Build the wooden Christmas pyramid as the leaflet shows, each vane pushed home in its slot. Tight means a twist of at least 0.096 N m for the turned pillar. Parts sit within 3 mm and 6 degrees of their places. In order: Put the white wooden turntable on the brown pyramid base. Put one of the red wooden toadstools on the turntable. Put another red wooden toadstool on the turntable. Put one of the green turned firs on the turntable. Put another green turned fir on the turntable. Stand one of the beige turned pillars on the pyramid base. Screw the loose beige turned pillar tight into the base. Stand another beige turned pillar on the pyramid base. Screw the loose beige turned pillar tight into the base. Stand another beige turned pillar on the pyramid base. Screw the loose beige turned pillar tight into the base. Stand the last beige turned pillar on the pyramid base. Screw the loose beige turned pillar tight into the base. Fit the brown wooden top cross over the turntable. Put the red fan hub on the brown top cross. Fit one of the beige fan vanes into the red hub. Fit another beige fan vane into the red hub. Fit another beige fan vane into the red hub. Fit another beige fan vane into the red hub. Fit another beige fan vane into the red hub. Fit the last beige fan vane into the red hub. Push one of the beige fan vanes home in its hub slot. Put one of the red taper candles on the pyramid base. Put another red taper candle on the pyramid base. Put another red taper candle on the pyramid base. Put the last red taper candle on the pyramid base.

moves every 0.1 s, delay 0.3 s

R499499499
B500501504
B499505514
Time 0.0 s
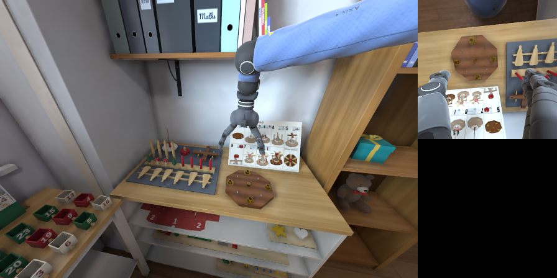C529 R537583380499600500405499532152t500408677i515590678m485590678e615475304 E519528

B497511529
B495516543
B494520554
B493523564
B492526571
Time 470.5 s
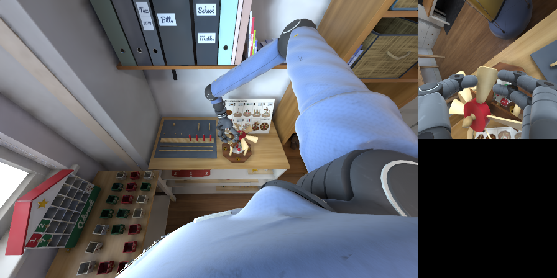C554 R539694385533581452433556549033t500470659i515528660m485522660e580547391 E477553

R499499498
hold
hold
hold
hold
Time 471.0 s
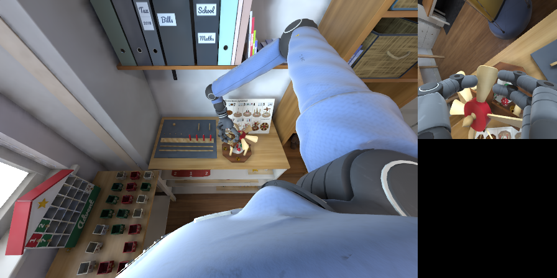C554 R540694385532582452433556549032t500470659i515528660m485521660e581547390 E477553

R500498498t500507497i500493497m500496498
R501499498t500508496
R501499499t500509496i500492497m500495498
hold
R500498499
Rt500510496i500491497m500494498
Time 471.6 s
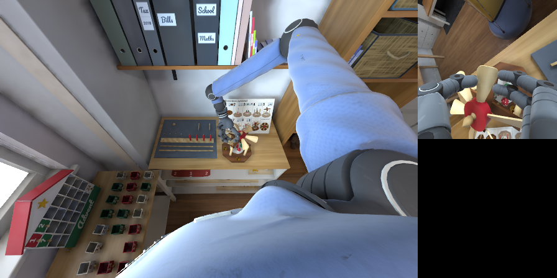C554 R540694385532582452433556549032t500470659i515529660m485522660e581547390 E477553

Rt500509496i500492497m500495498
Ri500491497m500494498
Rt500510495i500490496m500493497
Rt500511495i500489496m500492497
hold
hold
Ri500489495
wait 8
R501499499
hold
hold
hold
hold
hold
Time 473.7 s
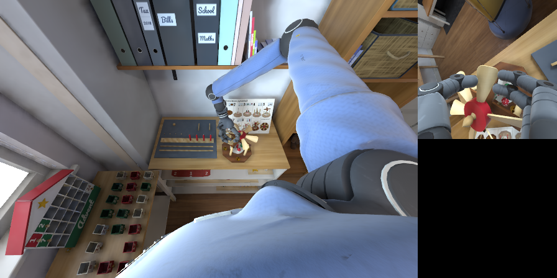C554 R540694385532582452433556549032t500470659i515529661m485521661e582547390 E477553

hold
hold
hold
R499498498
R497498496
R496499496
hold
R499498498
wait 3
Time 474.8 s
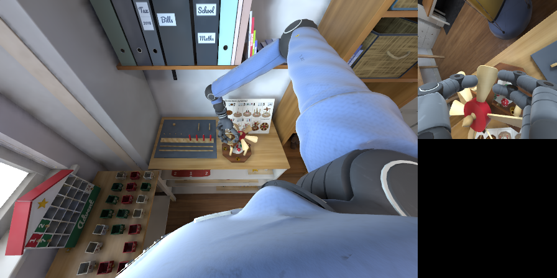C554 R539694384533582452433556549032t500470659i515528661m485521661e581548390 E477553

hold
hold
R499499498
hold
hold
hold
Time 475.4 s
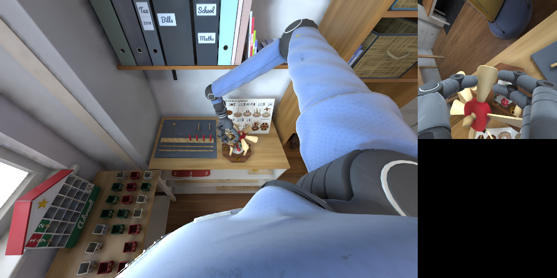C554 R539694384532582452433556549032t500470659i515528661m485521661e581547390 E477553

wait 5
R499498498
hold
hold
hold
hold
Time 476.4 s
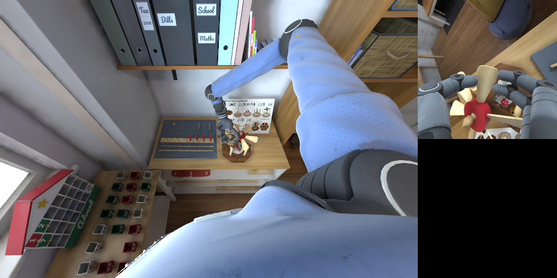C554 R539694384532582452433556549032t500470659i515528661m485521661e581548390 E477553

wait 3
R498499498
R496499496
R495499495
R494498494
R494498494
R493498493
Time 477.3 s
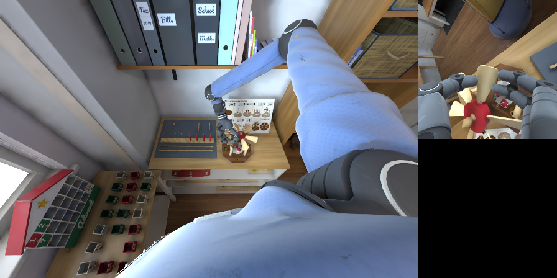C554 R538694383532582452433556549032t500470659i515528661m485521661e581548390 E477553

R493499493
R493499493
R494498494
R495498495
R497499496
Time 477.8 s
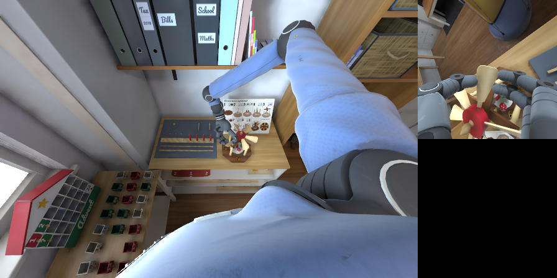C554 R535694381533582452433556549032t500470659i515528661m485521661e580548391 E477553

R498499496
hold
hold
hold
hold
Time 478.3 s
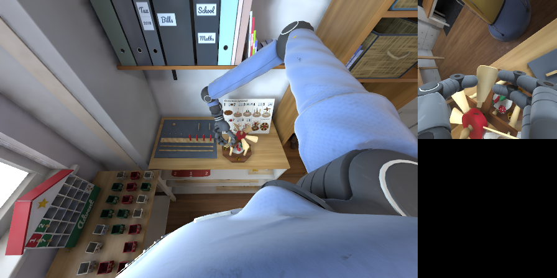C554 R533694379533582452433556549032t500470659i515528661m485521661e579549391 E477553

hold
R502498501
R505497503500500501500
R507496504
R506496503499499501500
R503497502
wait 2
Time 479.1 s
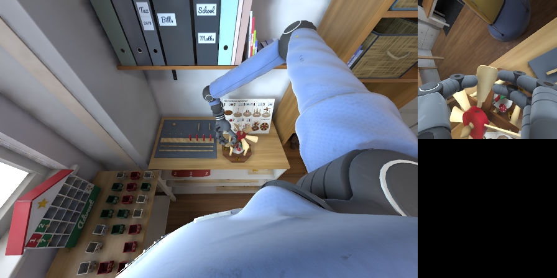C554 R535694380532582452432555549032t500470659i515528661m485521661e581548390 E477553

hold
hold
hold
hold
hold
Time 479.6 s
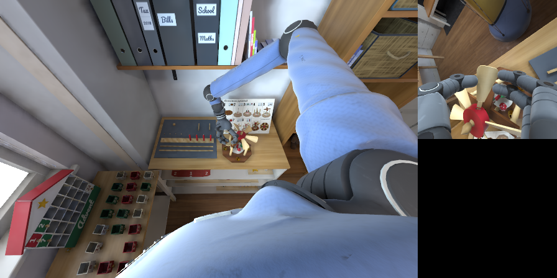C554 R536693381532581451431555548032t500470659i515528661m485521661e581548390 E477553

R500498499e497499501
R501498500e497498501
R501498500
R501498499
R501498499
R501499500
R501499500
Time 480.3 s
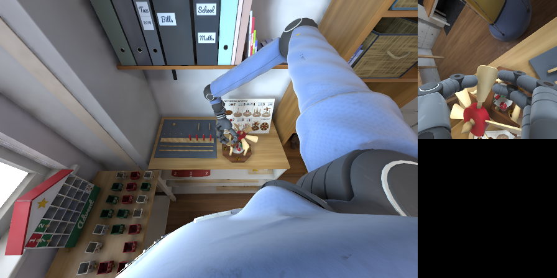C554 R536693382532581451431555548032t500470659i515528661m485521661e581547391 E477553

R501499499
R501499499
R501499500
R501498500
R502498500
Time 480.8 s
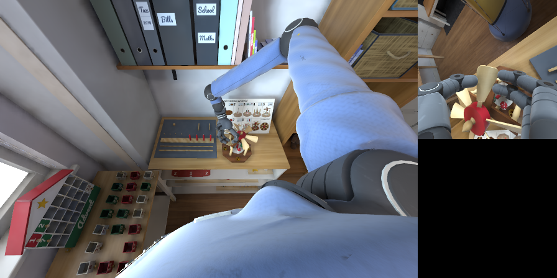C554 R537693382532581451431555548032t500470659i515528661m485521661e581547390 E477553

R502498500
R502499501
R502499501
R502500500500499500500
R502500500
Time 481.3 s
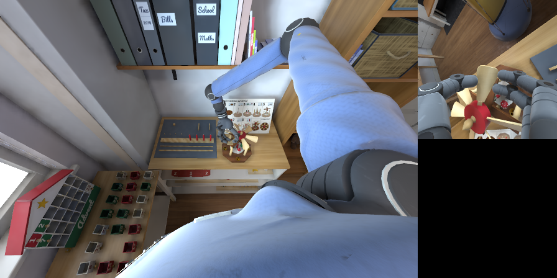C554 R538693383532581451431555548032t500470659i515528661m485521661e582547390 E477553

R502500501501500500500
R502499501
R502499501501500499500
R502499500501500499500
R501499500
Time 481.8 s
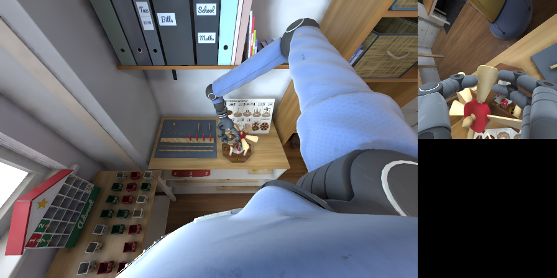C554 R540694384532582452431555548032t500470659i515528661m485521661e582547390 E477553

R501499500
R500498498
hold
hold
R499499499
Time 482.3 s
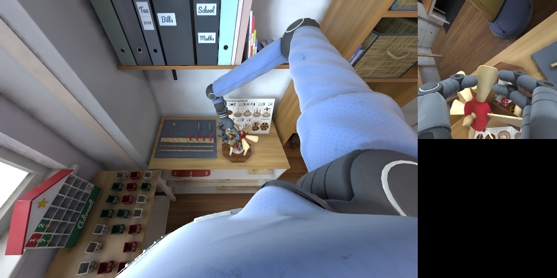C554 R540694385532582453432555548032t500470659i515528661m485521661e582547390 E477553

hold
hold
hold
R500498499
R501498499
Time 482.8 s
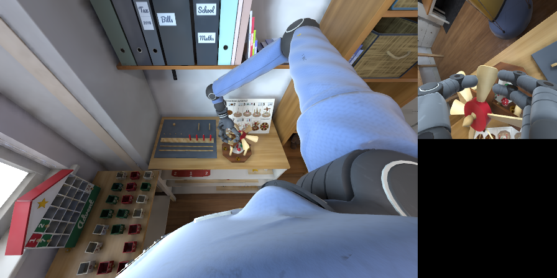C554 R540694385532582453432555548032t500470659i515528661m485521661e582547390 E477553

hold
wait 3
R500499499
R499499498
hold
Rt500509496i500492497m500495498
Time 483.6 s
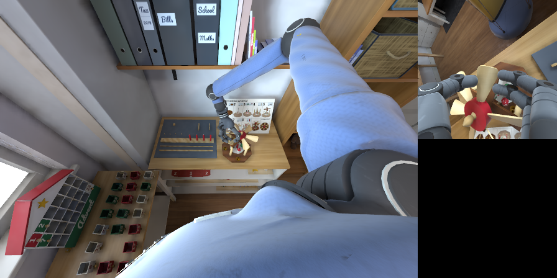C554 R540694385532582453432555548032t500470659i515528661m485521661e583547390 E477553

Rt500503499i500497499m500498499
Rt500499500i500501500m500501500
Rt500498500i500502500m500502500
Rt500496500i500504500m500504500
Rt500493500i500508502m500512500
Ri500505501m500512500
Rt500497499i500503499
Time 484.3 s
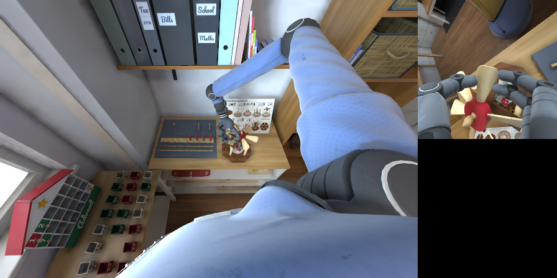C554 R540694384532582453432555548033t500470659i515529661m485522661e582547390 E477553

R499498499i500500498
R497496499m500501499
R495493500
R494492500
R495492501
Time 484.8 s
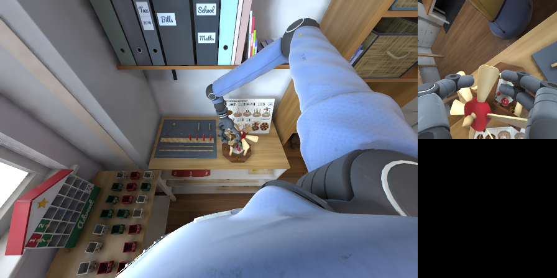C554 R540694384532582453432555548049t500464659i515535661m485535661e582547390 E477553

R497494500
R498497499
hold
hold
hold
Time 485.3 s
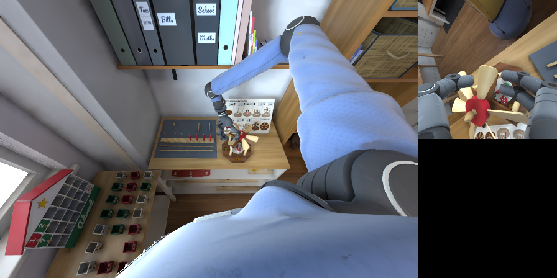C554 R538691385532582453432555548049t500464658i515535660m485534660e582545390 E477553

R497496499500498501500
R495493499499496502500
R495492499499491505500
R496493497498485508500
R495492495496479512500e502490499
R494491493495476514500e503485499
R494488492495474516500
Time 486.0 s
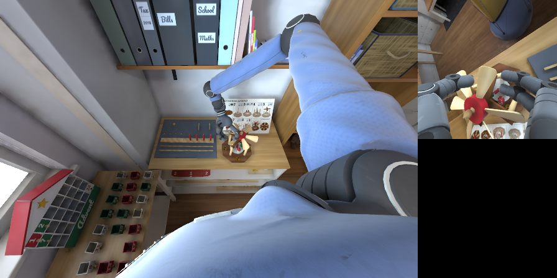C554 R537689385533583454427553543049t500464658i515535660m485534660e581544390 E477553

R493487491495473517500
R493487488495473518500e524496493
R493486488495474518500e533501491
R494486487496474519500
R493484488497473519500e536501489
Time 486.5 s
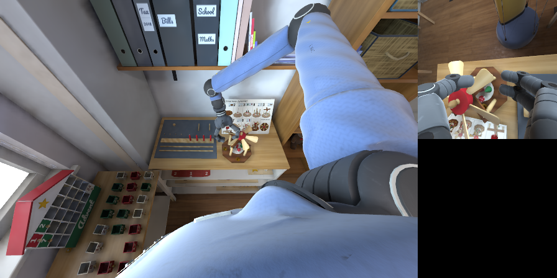C554 R534686383529587461405532501049t500464658i515535660m485534660e585537389 E477553

R493484488498473519500e537505488
R494486489499473519500e538504486
R494487492501473520500e540506483
R495487495503473519500e543512481
R497488499505474518500e542509480
